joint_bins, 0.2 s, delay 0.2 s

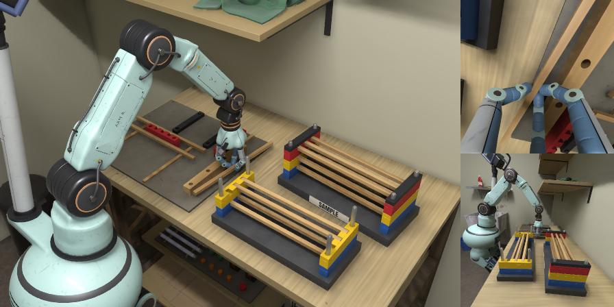R joints 5 27 105 1 38 -89, 459 -47 41, 0 0 -100, 13 99 0, 10, tips 0 -18 147, 11 6 144, -5 6 146. Torso joints 220. Base. Camera -426 -884 1033, 57 55 -61, 67 -74 -4

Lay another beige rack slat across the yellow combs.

128 125 127 129 133 127 0 128 128 128 128 128 128 127 127 129 128 128 128 128
